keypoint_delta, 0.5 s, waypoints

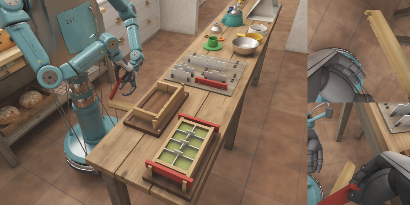R -207 650 989, -42 91 5, 90 41 13, 7, tips 15 35 125, 25 56 126, 6 58 125. L -227 809 1106, -66 19 -72, -29 -96 2, 32, tips 15 -23 125, 24 -71 126, 7 -71 125. Base. Camera 1479, -4 63 77, 100 6 0

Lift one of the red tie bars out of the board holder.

R500500499506502502494497500t503517495i497489495m499493496 L484515503559477456535490470t500500500i500500500m500500500 B500500500
